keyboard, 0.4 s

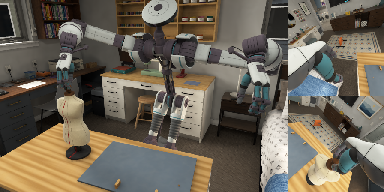R -411 323 1046, -1 100 0, -12 -1 -99, 23, tips 22 36 153, 34 79 155, 9 80 154. L 403 324 751, -23 97 -3, -11 0 99, 76, tips 21 -10 154, 30 -106 155, 6 -106 155. Camera 754, -1 35 94, 100 2 0

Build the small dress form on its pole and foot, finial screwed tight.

R> a1 e26 x15
